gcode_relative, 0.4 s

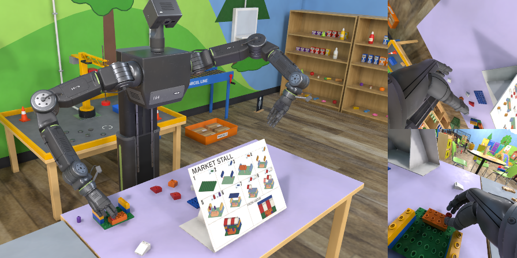R 321 -423 54, 5 41 -91, 100 -5 3, 14, tips 13 26 104, 21 52 105, 6 53 105, -8 34 49, -17 31 47. L 496 309 301, 2 -80 -60, 53 -50 69, 81, tips 13 10 103, 18 -89 104, 3 -90 105, -11 -90 102, -24 -88 86. Base. Camera 1355 -1003 865, -67 64 -37, 68 73 3

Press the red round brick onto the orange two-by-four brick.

T1 G91 G1 X-17.5 Y6.1 Z3.4 A0.0 B0.0 C0.0 S27.5
T1 M100 (thumb) -0.2 -6.4 0.1
T1 M100 (index) -0.1 6.0 0.1
T1 M100 (middle) 0.0 5.3 -0.1
T1 M100 (ring) 0.2 -1.1 3.7
T1 M100 (little) -0.5 0.3 1.7
